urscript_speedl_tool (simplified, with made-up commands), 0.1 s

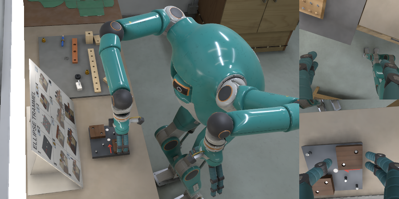R 8 1291 974, 1 100 -1, 19 -1 -98, 69, tips 0 -44 145, 12 42 147, -12 42 147. L 274 1101 729, 0 100 0, -46 0 89, 126, tips 0 75 145, 12 -74 147, -12 -74 147. Base. Camera 1339, 7 73 68, 100 -9 0

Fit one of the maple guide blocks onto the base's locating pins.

right: speedl(in_tool([0.004, -0.129, -0.106, -0.03, -0.02, 0.42]), a=5)
right: rq_move(114)
right: set_thumb([0.000, 0.012, 0.000])
right: set_index([0.000, 0.000, 0.000])
right: set_middle([0.000, 0.000, 0.000])
left: speedl(in_tool([0.000, 0.000, 0.000, 0.00, 0.00, 0.00]), a=5)
left: rq_move(0)
left: set_thumb([0.000, 0.000, 0.000])
left: set_index([0.000, 0.000, 0.000])
left: set_middle([0.000, 0.000, 0.000])
set_base([0.000, 0.000, 0.00])
